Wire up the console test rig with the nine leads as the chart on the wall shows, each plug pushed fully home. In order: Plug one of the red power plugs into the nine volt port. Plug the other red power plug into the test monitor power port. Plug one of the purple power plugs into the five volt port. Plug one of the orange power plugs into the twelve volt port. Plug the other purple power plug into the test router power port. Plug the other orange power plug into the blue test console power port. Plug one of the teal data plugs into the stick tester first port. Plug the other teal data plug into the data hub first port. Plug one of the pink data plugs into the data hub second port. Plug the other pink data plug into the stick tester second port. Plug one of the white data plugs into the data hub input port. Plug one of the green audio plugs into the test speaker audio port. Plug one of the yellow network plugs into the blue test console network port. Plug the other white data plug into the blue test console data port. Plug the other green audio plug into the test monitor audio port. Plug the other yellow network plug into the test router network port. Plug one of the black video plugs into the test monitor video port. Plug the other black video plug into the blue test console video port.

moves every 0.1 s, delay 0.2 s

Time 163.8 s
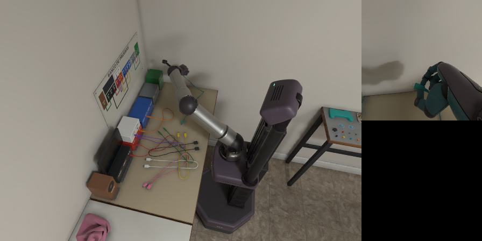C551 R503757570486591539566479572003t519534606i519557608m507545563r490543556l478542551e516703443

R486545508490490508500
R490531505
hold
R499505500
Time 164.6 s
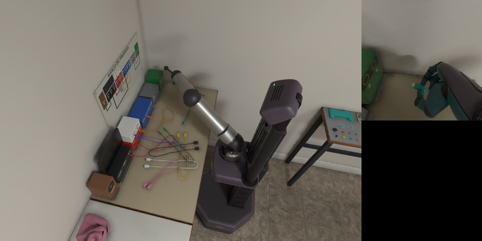C551 R495779573469593521555500584003t519534606i519557608m507545563r490543556l478542551e521704456

hold
R500499498
hold
hold
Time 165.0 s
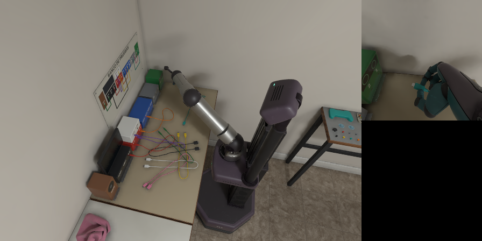C551 R495779573469593521555500584003t519534606i519557608m507545563r490543556l478542551e521704456

hold
hold
R499492500
R496489502500499500500
R490498507500495500500
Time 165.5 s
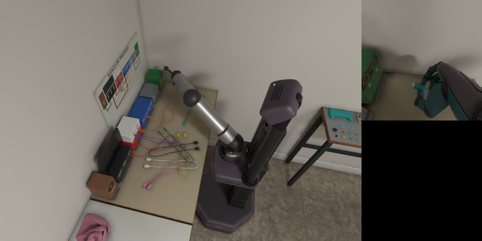C551 R495779572469593521555500584003t519534606i519557608m507545563r490543556l478542551e521704456

R483516512500490500500
R478532516500485501500
R476539517500481501500
R473539517500479501500
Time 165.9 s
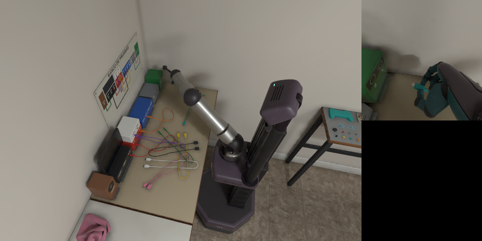C551 R491780575468593519550500587003t519534606i519557608m507545563r490543556l478542551e521704458

R470535516500479501500
R469525513500483501500
R471515510500489501500
R479506505
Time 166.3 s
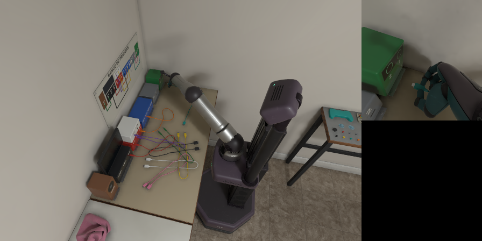C551 R482792580465593510529501596003t519534606i519557608m507545563r490543556l478542551e524711469

R488502502
hold
hold
hold
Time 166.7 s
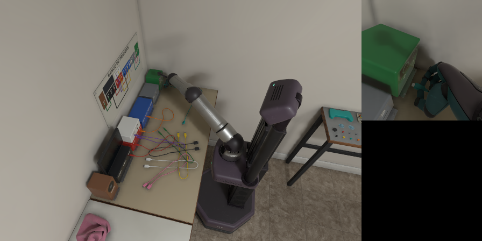C551 R475795582464593508522501597003t519534606i519557608m507545563r490543556l478542551e524716475

hold
R501499499
R499499499501500500500
R495499500
R491499501501500499500
